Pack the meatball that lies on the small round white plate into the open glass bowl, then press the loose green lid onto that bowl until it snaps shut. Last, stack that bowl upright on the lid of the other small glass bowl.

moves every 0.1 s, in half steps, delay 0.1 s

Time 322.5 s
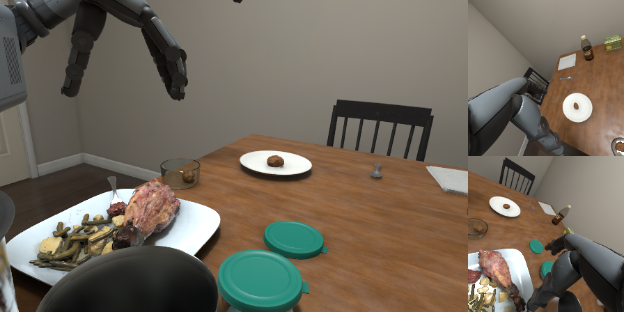C518 R466511343500600500596500528096t517487622i529606624m506607625r482607621e377514303 L487467447499600500404499471096t517513622i529394623m506393625r482393621e403451497

hold
Rm500498500
Rm500481499r501490501
Rm500456486r504458495
Ri500499500m500445464r505437468
Rm500460458r503450449
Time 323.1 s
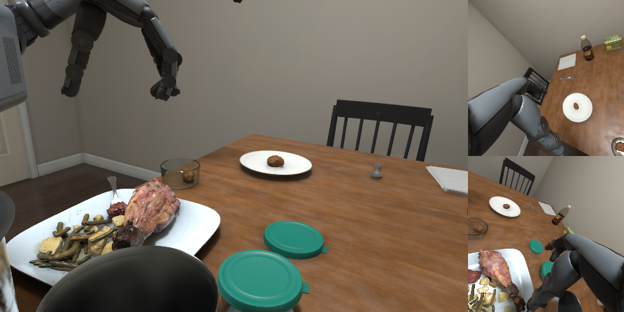C518 R466511343500600500596500528085t517487622i529606624m506572617r485576620e377514303 L487467447499600500404499471096t517513622i529394623m506393625r482393621e403451497

Rm500483470r501478455
hold
Rm500498493r500500492
Ri500499501m500499495
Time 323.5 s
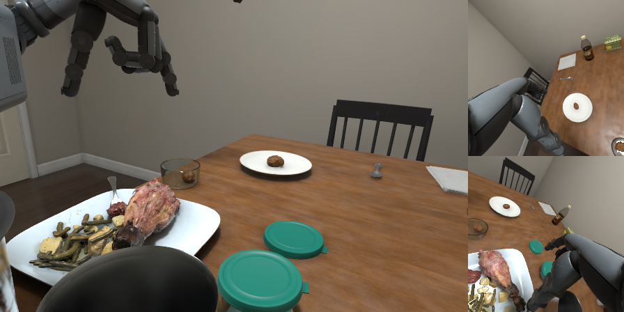C518 R466511343500600500596500528071t517487622i529605624m506544579r487540569e377514303 L487467447499600500404499471096t517513622i529394623m506393625r482393621e403451497

R508504515500496500500t500506502i499489502
R523512540498490500500t500511502i498484502
R537520562496486497500t500512501i499487500
R549526578498482498500t500512500i499491499
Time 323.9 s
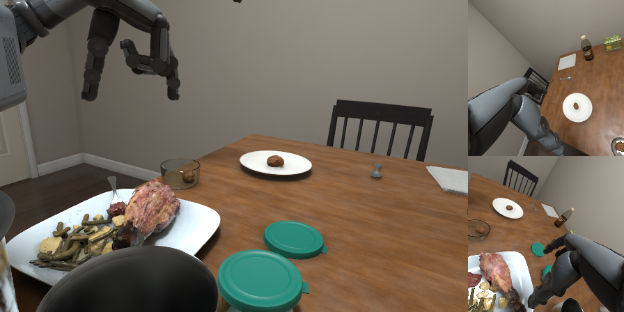C518 R470513349501600499595500532056t517495624i528592626m506543575r487540567e379512303 L487467447499600500404499471096t517513622i529394623m506393625r482393621e403451497

R554528589498480498500t500510500i500497500
R556530591499480496500t500501500i500498500
R549526580499482496500t501514500i499484499m500500498r500500498
R539520564499484496500t500502500i500498500m500501500r500501500e536420513
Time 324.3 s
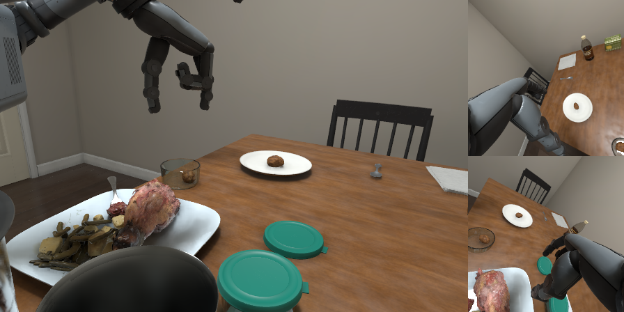C518 R482519368502600497589500546044t517504624i527586625m506543575r487540567e391500303 L488467447499600500404499471096t517513622i529394623m506393625r482393621e403451497

R532518557501486496500t500502500i500502500m500500501r500500501e530414518
R529516551501488496500m500500501r500500501e525410524
R525510536501492496500e523448520
R522508527500494498500e531506511
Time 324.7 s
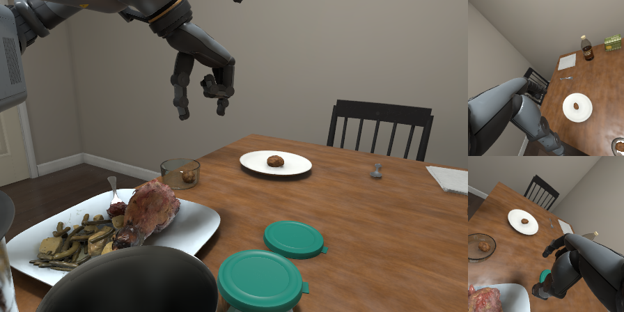C518 R489523380505600495584499555039t517509624i527584625m506544575r487540567e398480308 L487467447499600500404499471096t517513622i529394623m506393625r482393621e403451497

R520510529500494498500
R518508529500492498500
R516508529500492498500
R518508529498494498500
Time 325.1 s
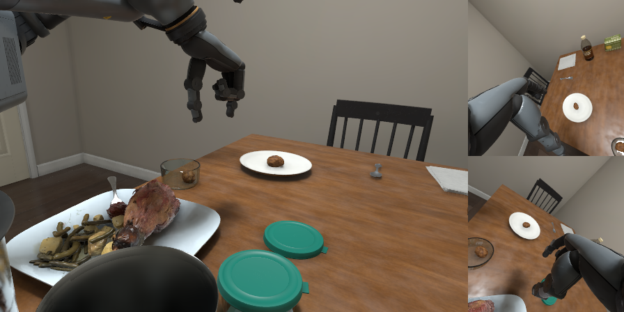C518 R493525386506600496581498559039t517508624i527584625m506544575r487540567e406486310 L488467447499600500404499471096t517513622i529394623m506393625r482393621e403451497

R530516547498490498500
R544524573498482498500
R554528589496478497500
R555530593497478495500
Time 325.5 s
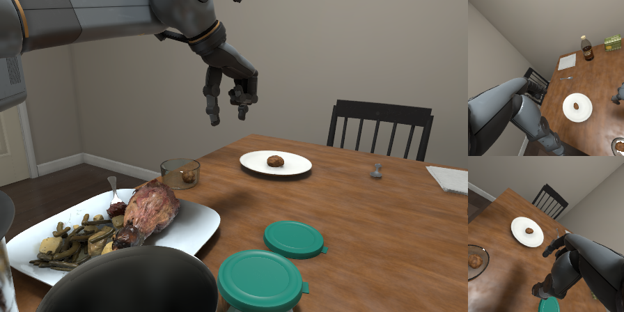C518 R501529398507600495574498567039t517508624i527584625m506544575r487540567e418499317 L487467447499600500404499471096t517513622i529394623m506393625r482393621e403451497

R553528593497478495500
R554526591497478495500
R556528589499480496500
R556530587499480496500
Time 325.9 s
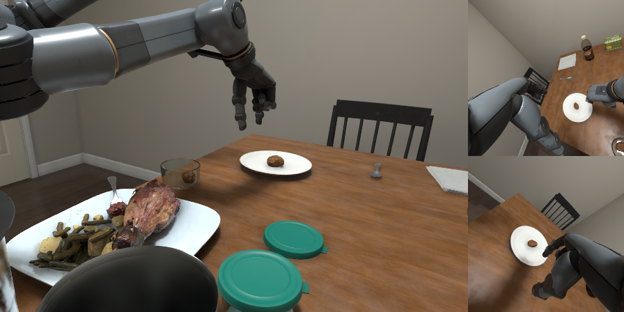C518 R513535419510599493562499579039t517508624i527584625m506544575r487540567e434507335 L487467447499600500404499471096t517513622i529394623m506393625r482393621e403451497

R556530587499480496500
R556530587499478494500
R554532585499480494500
R551536578499482496500
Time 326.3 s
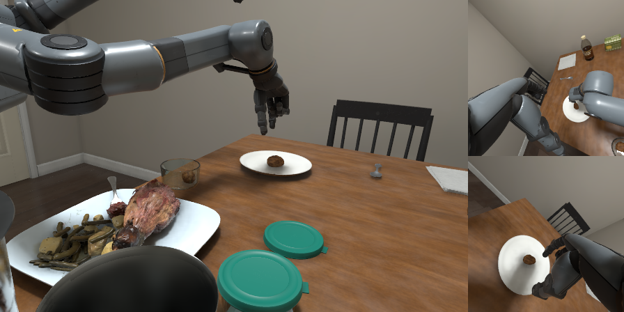C518 R525542438513599493548500588039t517508624i527584625m506544575r487540567e443509357 L488467447499600500404499471096t517513622i529394623m506393625r482393621e403451497

R538540556499486496500
R522542531
R511530510502498498500
R504512499 L498498498
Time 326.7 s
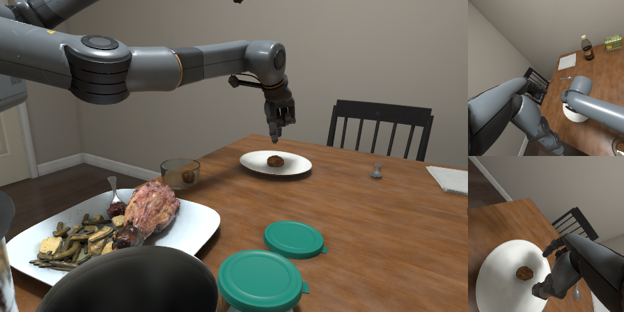C518 R532551450515599493540501592039t517508624i527584625m506544575r487540567e446508376 L488467448499600500404499471096t517513622i529394623m506393625r482393621e403451497

hold
hold
hold
hold
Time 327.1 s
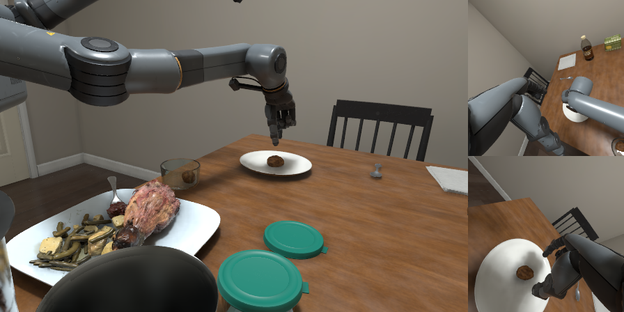C518 R532552449516599494540500592039t517508624i527584625m506544575r487540567e445509377 L487467447499600500404499471096t517513622i529394623m506393625r482393621e403451497

L500500500
R500500500
Ri500499500
R500512502t500504500i500495500
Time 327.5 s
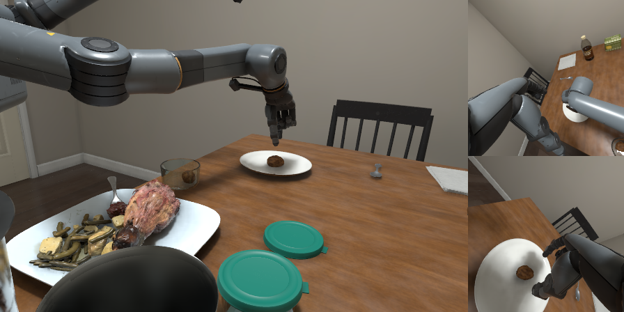C518 R532552449516599494540500592039t517508624i527584625m506544575r487540567e445509377 L487467447499600500404499471096t517513622i529394623m506393625r482393621e403451497

R497530504
R495546503i500496500
R495554503
R497548504t500502500
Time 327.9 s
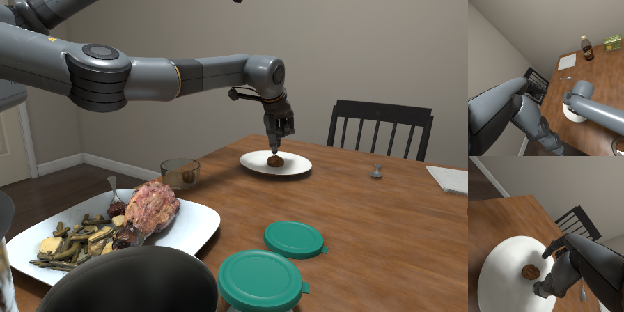C518 R532559450516599493540500592033t517512624i526579625m506544575r487540567e445512377 L487467447499600500404499471096t517513622i529394623m506393625r482393621e403451497

R498538502
R500522500t500503499i500494499
Rt500499500i500499500
Rt499500500i500501500
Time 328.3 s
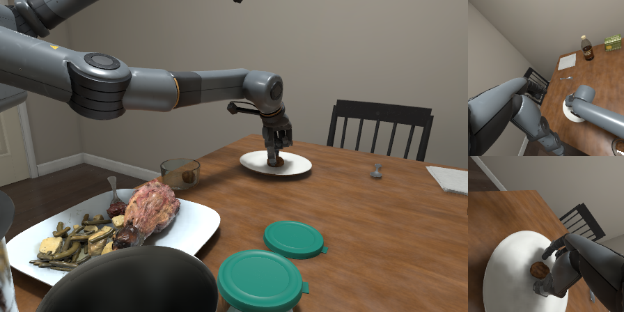C518 R531566450516599494540500592029t517515624i526576625m506544575r487540567e444515379 L488467447499600500404499471096t517513622i529394623m506393625r482393621e403451497

hold
Ri500499500
Rt500505500i499495500
hold
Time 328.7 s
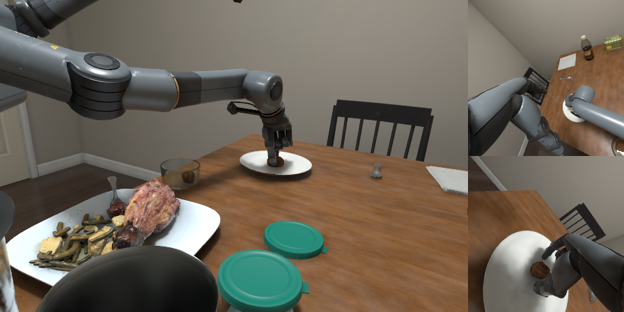C518 R531566450516599494540500592030t516514624i526577625m506544575r487540567e444515379 L487467447499600500404499471096t517513622i529394623m506393625r482393621e403451497

Rt500505500i499495500
Rt500505500i499495500
Rt500504500
Rt500505500i499495500
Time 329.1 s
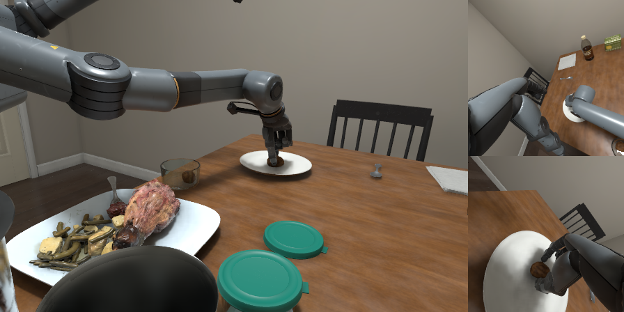C518 R531566450516599494540500592020t517520624i526570625m506544575r487540567e444515379 L487467447499600500404499471096t517513622i529394623m506393625r482393621e403451497

Rt500505500i499495500
Rt500505500
Rt501503499r500500499
Rt501504499i500497499m500500497r500500497
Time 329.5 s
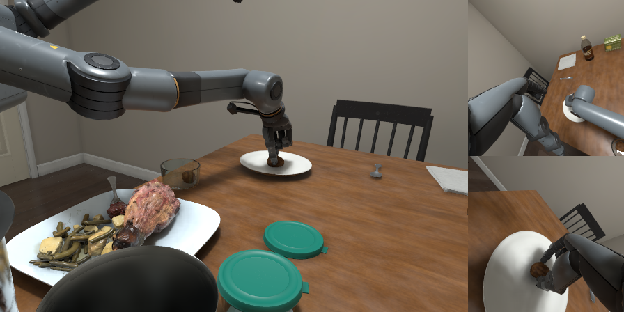C518 R531566450516599494540500592015t516523624i525567625m506544575r487540567e444515379 L487467447499600500404499471096t517513622i529394623m506393625r482393621e403451497

Rt501506499i500494499
Rm500500497r500500497
Rm500500497
hold
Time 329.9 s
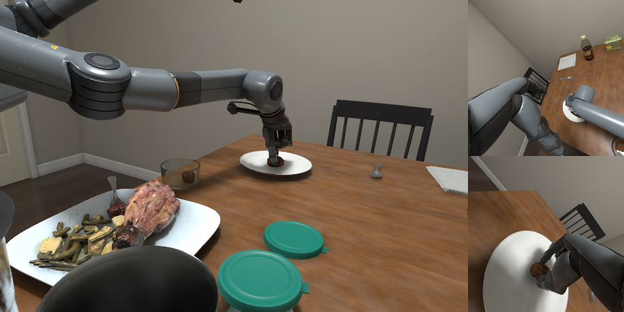C518 R531566450516599494540500592014t517524624i525566625m506544572r487540563e444515379 L487467447499600500404499471096t517513622i529394623m506393625r482393621e403451497

Rm500500498r500501498
R498482498
R496458497
R477442489500510500500e503488450
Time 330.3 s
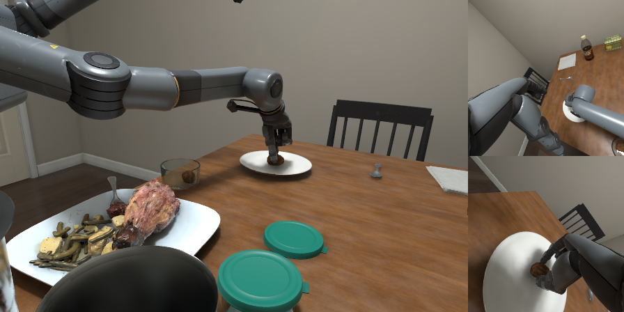C518 R531564450516599494540500592013t516525624i525566625m506544569r487541561e444515378 L488467447499600500404499471096t517513622i529394623m506393625r482393621e403451497

R449438474500524500500e497498413
R425452459498532502500e486506399
R412468453500536502500e478514404
R408482452500538502500
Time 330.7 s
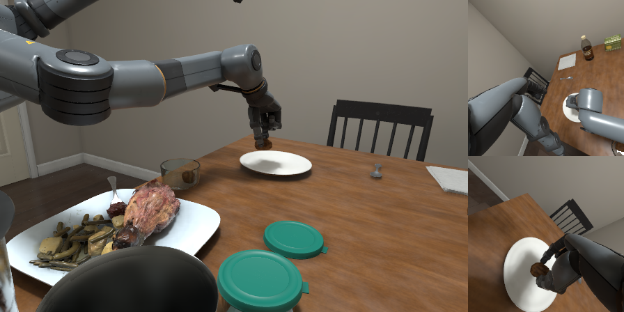C518 R519552443515598490556500583013t516525624i525565625m506544569r487541561e443514362 L487467447499600500404499471096t517513622i529394623m506393625r482393621e403451497

R408490452500538502500
R406492450500538502500
R406492450498538502500
R406490450498538502500
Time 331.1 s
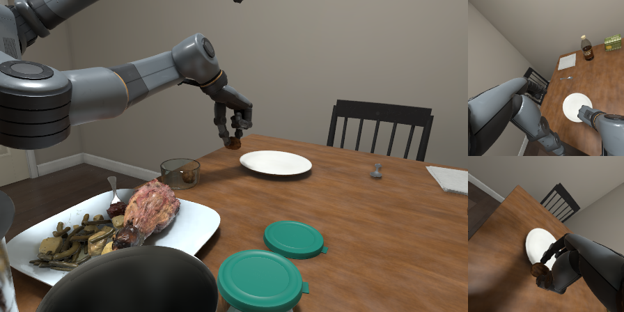C518 R499549433511599487577499563013t516525624i525565625m506544569r487541561e436518345 L488467447499600500404499471096t517513622i529394623m506393625r482393621e403451497

R406490450500538502500
R408494450500536502500
R414498451498536502500
R431506462498528502500
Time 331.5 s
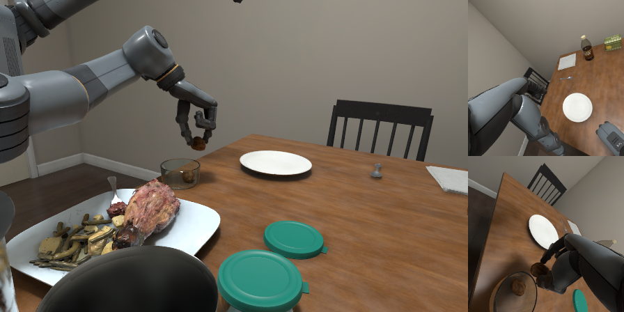C518 R478547422508599485592499540013t516525624i525565625m506544569r487541561e429520334 L487467447499600500404499471096t517513622i529394623m506393625r482393621e403451497

R453516475498518502500e484502482
R476516486498510502500
R491508495
hold
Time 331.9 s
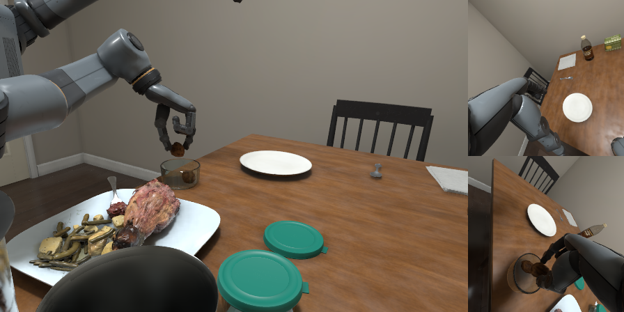C518 R469549417506599484596499528013t516525624i525565625m506544569r487541561e425520330 L487467447499600500404499471096t517513622i529394623m506393625r482393621e403451497

hold
hold
R502526500
R502552502
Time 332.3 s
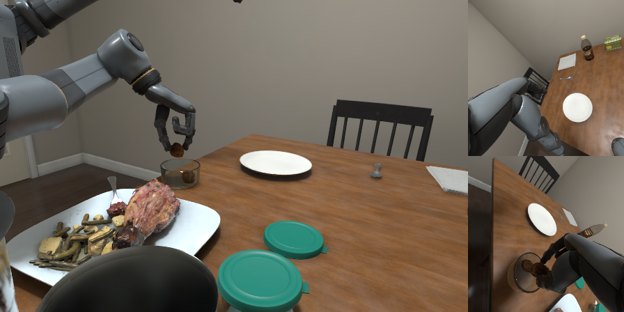C518 R469550417505598484596499528013t516525624i525565625m506544569r487541561e425521330 L487467447499600500404499471096t517513622i529394623m506393625r482393621e403451497

R500556502
R500544500
R498524500
R498508500
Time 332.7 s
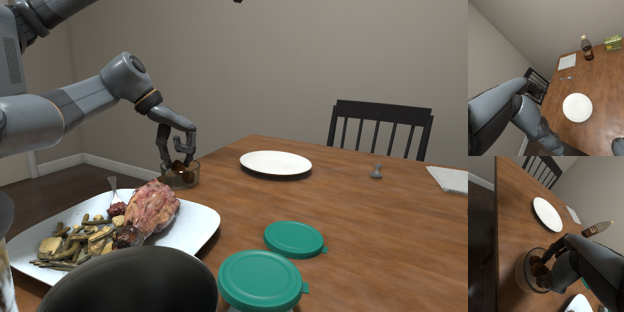C518 R469561417505598483596500528013t516525624i525565625m506544569r487541561e422524330 L488467447499600500404499471096t517513622i529394623m506393625r482393621e403451497

hold
hold
R500502500
R500506500
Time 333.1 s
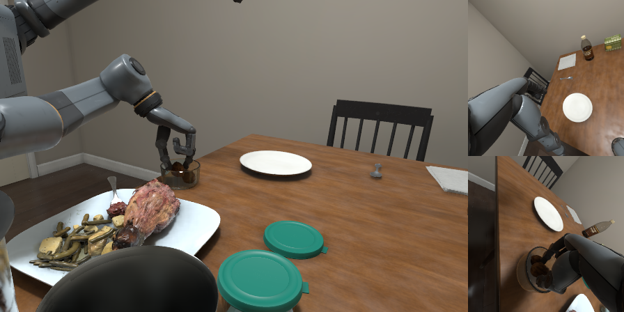C518 R469561417505598483596500528013t516525624i525565625m506544569r487541561e422525329 L487467447499600500404499471096t517513622i529394623m506393625r482393621e403451497

R500510500
R500512500
R500498500
hold
